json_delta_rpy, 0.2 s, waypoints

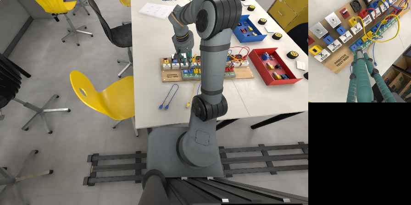R 579 -45 129, 8 -36 -93, 18 -91 37, 25. Base. Head 0 63. Camera 3 169 699, 45 0 -89, 0 -100 0

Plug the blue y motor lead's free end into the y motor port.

{"arm": {"position": {"x": -34.0, "y": 0.7, "z": 50.6}, "rotation": {"roll": 18.1, "pitch": 3.6, "yaw": 18.7}}, "base": {"forward": 0.1, "left": -0.7, "turn_left": 0.0}}
